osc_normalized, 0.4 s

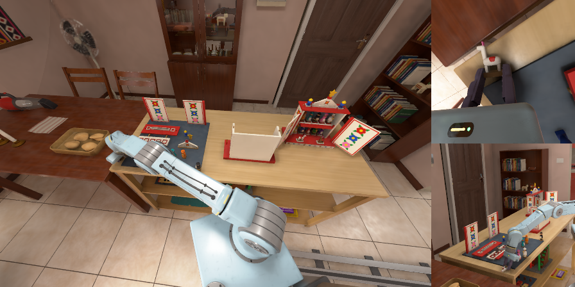R 667 515 19, 31 31 -90, 71 -70 1, 31. Base. Head -19 49. Camera 14 159 711, 62 -21 -76, -32 -95 0

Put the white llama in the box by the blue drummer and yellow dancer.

[0.000, -0.002, 0.110, 0.000, 0.000, 0.000, 0.99, 0.000, 0.000, 0.000, 0.000, 0.000]
